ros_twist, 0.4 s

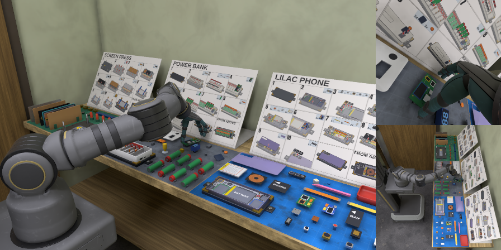R 647 19 35, 0 -1 -100, 96 -28 0, 81, tips 13 -7 104, 18 86 105, 4 87 105. Base. Camera -188 -601 494, 74 57 -37, 61 -80 -2

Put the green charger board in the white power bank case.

twist: {linear: {x: 0.000, y: 0.000, z: -0.039}, angular: {x: 0.01, y: 0.02, z: 0.00}}
gripper: {position: 0.080}
thumb: {thumb_x: 0.000, thumb_y: 0.000, thumb_z: 0.000}
index: {index_x: 0.000, index_y: 0.000, index_z: 0.000}
middle: {middle_x: 0.000, middle_y: 0.000, middle_z: 0.000}
cmd_vel: {linear: {x: 0.000, y: 0.000}, angular: {z: 0.000}}
